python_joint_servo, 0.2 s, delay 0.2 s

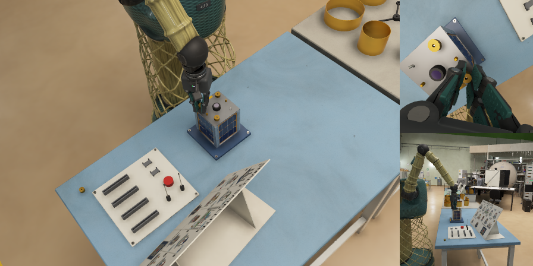R joints 158 11 5 125 -19 -36 61, 590 -234 1044, 0 2 -100, -70 -72 -1, 13. Torso joints 636. Base. Camera 1339 -562 2056, -53 22 -82, 49 87 -8
arm.servo_j([2.765, 0.197, 0.085, 2.181, -0.340, -0.621, 1.058])
arm.gripper.move(0.013)
torso.move(0.636)
base.move(0.000, 0.000, 0.000)

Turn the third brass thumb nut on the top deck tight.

arm.servo_j([2.766, -0.014, -0.039, 2.175, 0.061, -0.602, 1.642])
arm.gripper.move(0.000)
